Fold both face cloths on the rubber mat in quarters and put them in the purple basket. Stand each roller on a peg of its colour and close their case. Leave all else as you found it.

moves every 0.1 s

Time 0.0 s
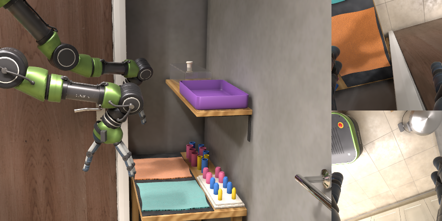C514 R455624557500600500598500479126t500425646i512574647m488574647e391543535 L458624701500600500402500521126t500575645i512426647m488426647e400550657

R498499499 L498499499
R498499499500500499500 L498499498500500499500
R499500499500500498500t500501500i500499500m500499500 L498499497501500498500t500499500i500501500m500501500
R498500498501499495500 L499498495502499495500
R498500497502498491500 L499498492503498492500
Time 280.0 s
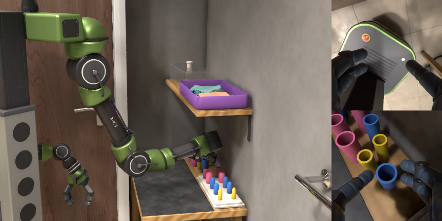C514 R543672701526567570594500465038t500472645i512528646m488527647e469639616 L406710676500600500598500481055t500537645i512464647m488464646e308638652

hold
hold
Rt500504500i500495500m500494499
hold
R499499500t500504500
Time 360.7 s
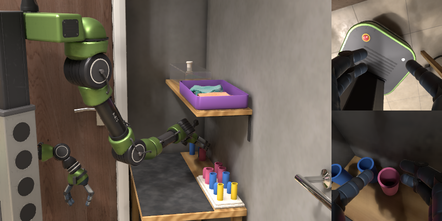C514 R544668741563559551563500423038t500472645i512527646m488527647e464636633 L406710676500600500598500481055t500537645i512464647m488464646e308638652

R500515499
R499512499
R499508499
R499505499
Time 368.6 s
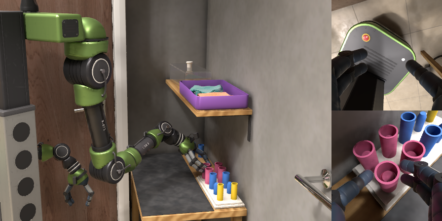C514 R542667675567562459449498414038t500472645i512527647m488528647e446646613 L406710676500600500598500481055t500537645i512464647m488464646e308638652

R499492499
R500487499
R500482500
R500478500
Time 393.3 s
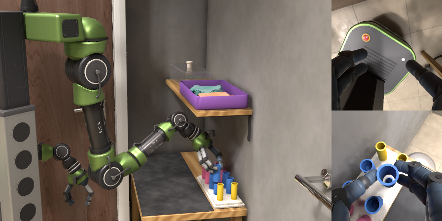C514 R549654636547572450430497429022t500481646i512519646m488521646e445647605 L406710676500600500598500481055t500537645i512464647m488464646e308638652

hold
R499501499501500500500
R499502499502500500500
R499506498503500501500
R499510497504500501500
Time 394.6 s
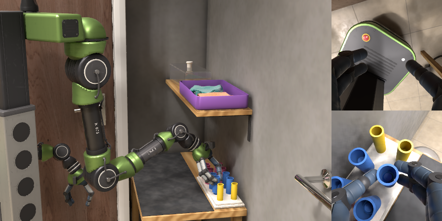C514 R548666636547575453430499429022t500481646i512519646m488521646e442647602 L406710676500600500598500481055t500537645i512464647m488464646e308638652

hold
R500501500
hold
hold
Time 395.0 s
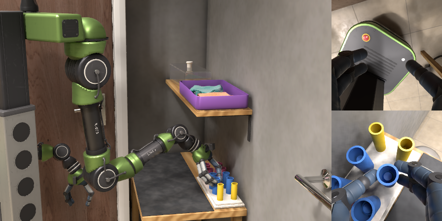C514 R548667636547575453430499429022t500481646i512519646m488521646e441647602 L406710676500600500598500481055t500537645i512464647m488464646e308638652

hold
Rt500505499i500498500m500495499
Rt500502500i500499500m500498500
Rt500499500i500501500m500501500
Rt500498500i500502500m500502500
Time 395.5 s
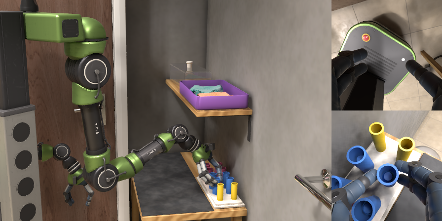C514 R548667636547575453430499429024t500480646i512520647m488522647e441647602 L406710676500600500598500481055t500537645i512464647m488464646e308638652

Rt500497500i500503500m500503500
Rt500496500i500504500m500504500
Rt500495500i500504500
Rt500496499m500501500
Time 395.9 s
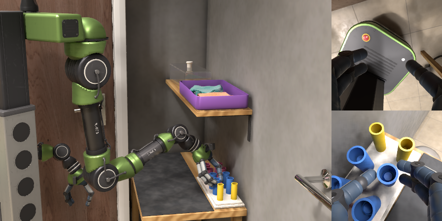C514 R548667636547575453430499429032t500475646i512524647m488526647e441647602 L406710676500600500598500481055t500537645i512464647m488464646e308638652

hold
hold
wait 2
R499497499
R499495499
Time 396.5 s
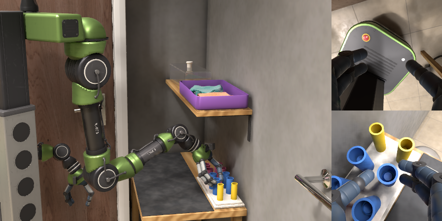C514 R548666636547575453430499429035t500473645i512525647m488526647e441647602 L406710676500600500598500481055t500537645i512464647m488464646e308638652

R499490499
R500486500
R500480500
R498476500i500501500
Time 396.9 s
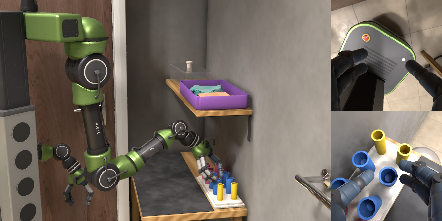C514 R548661636547575453430499429035t500473645i512525647m488526647e442647603 L406710676500600500598500481055t500537645i512464647m488464646e308638652

R492473503500497500500
R484472508500495499500t500499500i500502500m500501500
R474474514499491498500
R466477520499488498500t500498500i500502500m500502500
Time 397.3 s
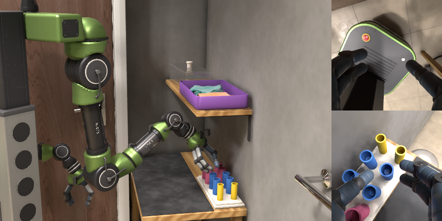C514 R543652639551574456435500424037t500472645i512527647m488526647e442647603 L406710676500600500598500481055t500537645i512464647m488464646e308638652

R461478525499486498500
R460477530500486499500t500498500m500502500
R461478533500485500500i500501500
R462479535500485500500i500501500
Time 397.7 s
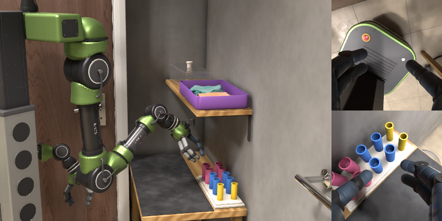C514 R530645650559573465449500414040t500470645i512528647m488528647e437648600 L406710676500600500598500481055t500537645i512464647m488464646e308638652

R463481536500485500500
R464481537500486500500t500499500i500501500m500501500
R465480538501486501500i500501500
R466480539501486501500t500499500i500501500m500501500
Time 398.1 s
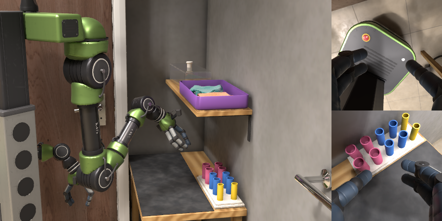C514 R518638663564573476465500406042t500470645i512529647m488529647e437648601 L406710676500600500598500481055t500537645i512464647m488464646e308638652

R468479540500486501500i500501500
R470477541500486500500t500499500i500501500m500501500
R472475541500487500500
R474473541500487501500
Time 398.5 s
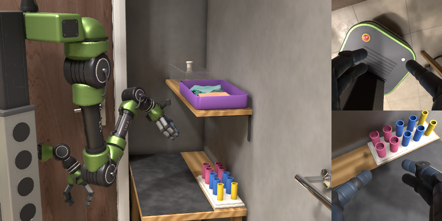C514 R508630678567573486480500402043t500469645i512530647m488530647e440647608 L406710676500600500598500481055t500537645i512464647m488464646e308638652

R475471541500488501500
R477470540500488501500t500499500i500501500m500501500
R478468540500489500500
R479467539500489500500
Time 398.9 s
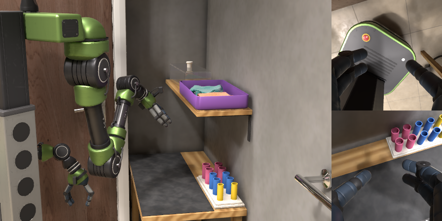C514 R500620692568573495494499400045t500468645i512530647m488530647e443644621 L406710676500600500598500481055t500537645i512464647m488464646e308638652

R481468537501490500500
R484470534501491500500
R487474529501493500500
R490478523500494500500
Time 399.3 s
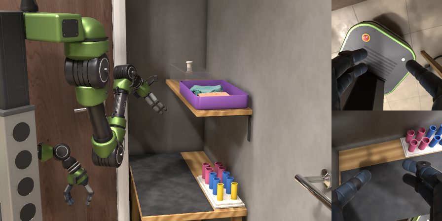C514 R495611704568573503504500400045t500468645i512531647m488531647e444640634 L406710676500600500598500481055t500537645i512464647m488464646e308638652

R493484516
R496489510500497501500
hold
hold
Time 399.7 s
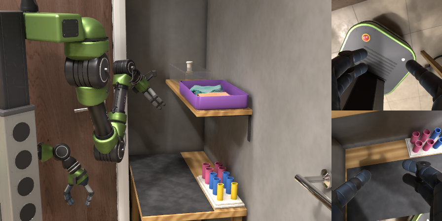C514 R493607708568573505507500400045t500468645i512531647m488531647e445637640 L406710676500600500598500481055t500537645i512464647m488464646e308638652

hold
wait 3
R501500499
hold
hold
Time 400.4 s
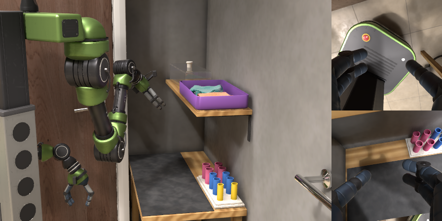C514 R494607708568573505507500400045t500468645i512531647m488531647e445637640 L406710676500600500598500481055t500537645i512464647m488464646e308638652

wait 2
R500496498 L500497499
R500492498e500493499 L500492499e500492500
R500485499e499486499 L500485499e500485500
R499479499e499479498 L500479499e501478500
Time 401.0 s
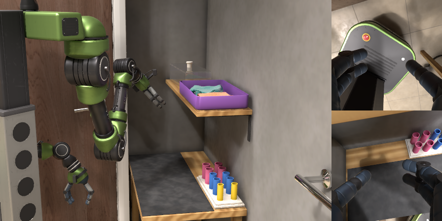C514 R494605708568573505507500400045t500468645i512531647m488531647e445635640 L406707676500600500598500481055t500537645i512464647m488464646e308636652

R499473499e500475500 L500474499e500475500
R499468499e501472503 L500468500e500473499
R500466499e501471504 L500466500e499473499
R500469499e501472503 L499469500e500473499
